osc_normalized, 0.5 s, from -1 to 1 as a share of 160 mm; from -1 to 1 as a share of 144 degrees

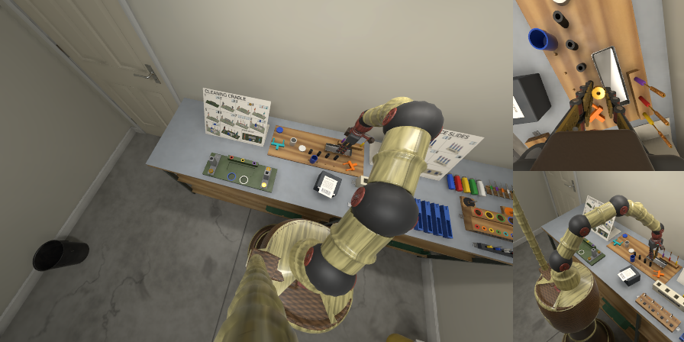R 701 -125 106, 1 0 -100, 96 -27 1, 25. Base. Camera 37 208 1016, 37 12 -92, 31 -95 0

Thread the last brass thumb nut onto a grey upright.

[-0.283, 0.812, 0.048, -0.001, 0.001, -0.048, 0.74, 0.000, 0.000, 0.000]
